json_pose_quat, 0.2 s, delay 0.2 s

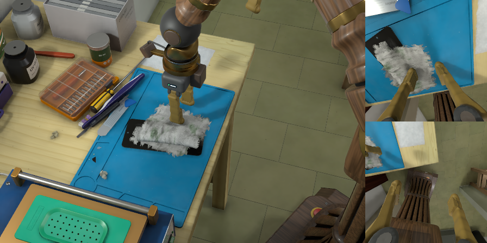R 426 4 956, 0 0 -100, 0 -100 0, 100. L 454 237 784, -2 5 -100, 37 -93 -5, 39. Camera -24 695 1584, 44 -43 -79, -72 -69 -3
{"right": {"position": [0.426, 0.004, 0.956], "rotation": [0.001, -1.000, 0.000, 0.000], "gripper": 0.100}, "left": {"position": [0.454, 0.237, 0.784], "rotation": [0.026, -0.982, -0.186, 0.006], "gripper": 0.039}}

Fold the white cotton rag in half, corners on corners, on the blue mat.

{"right": {"position": [0.426, -0.043, 0.956], "rotation": [-0.001, -1.000, 0.000, 0.000]}, "left": {"position": [0.454, 0.235, 0.768], "rotation": [0.026, -0.982, -0.186, 0.003], "gripper": 0.026}}
